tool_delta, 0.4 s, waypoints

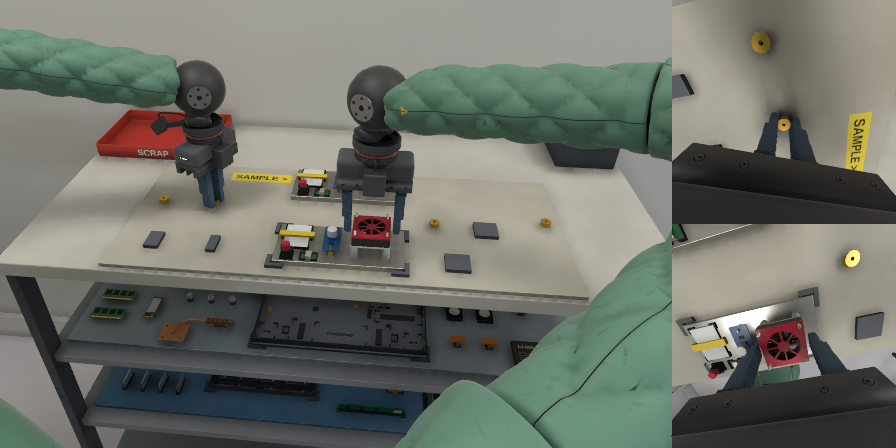R 60 504 717, 0 100 0, 100 0 -9, 66. L -221 547 859, 0 100 0, 48 0 88, 16. Camera 569, 0 58 82, 100 -1 0

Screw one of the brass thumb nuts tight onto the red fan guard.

R507517464500500501500 L449504460500500500491
